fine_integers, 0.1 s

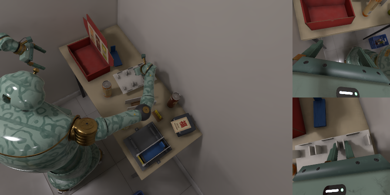R 648 -351 71, 42 41 -81, 70 -71 1, 22. L 436 191 197, 25 -58 -78, -91 -41 1, 110. Base. Camera -111 -439 1250, 43 -2 -90, 25 -96 14
64797,-35150,7053,-25803,-10587,-8385,2216,43561,19053,19733,22322,-14369,7843,11000,0,0,0

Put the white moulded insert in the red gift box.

63707,-36171,12094,-25760,-10636,-8344,1627,43556,19062,19723,22327,-14370,7844,11000,1,5,0
